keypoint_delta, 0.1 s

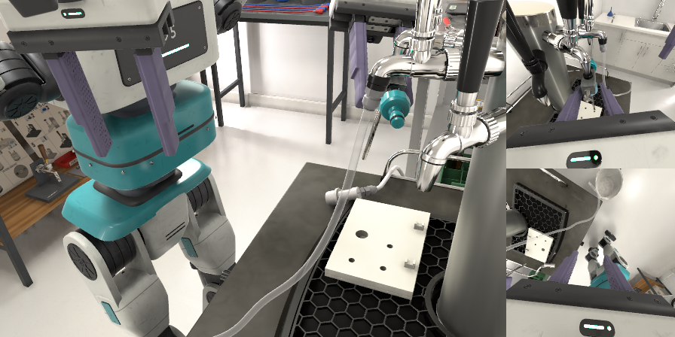R -140 217 408, 2 98 20, -99 0 10, 64. L 148 237 519, -11 55 -83, -98 -18 1, 44. Base. Camera 1417, -4 54 84, 100 7 0

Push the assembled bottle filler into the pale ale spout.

R500500500 L500500500480497501519505500 B500500500
